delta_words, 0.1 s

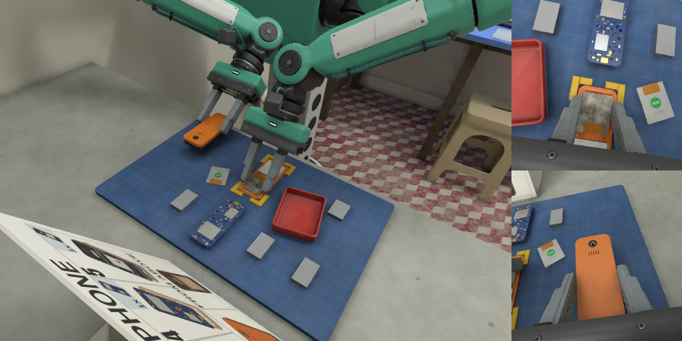R -61 414 589, -45 58 -68, -83 1 56, 47. L 29 442 455, -29 85 -44, -83 0 56, 35. Camera 468, 4 68 73, 100 -6 0

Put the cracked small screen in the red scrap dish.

R right 0 close 10 L up 8 cw 1 close 5
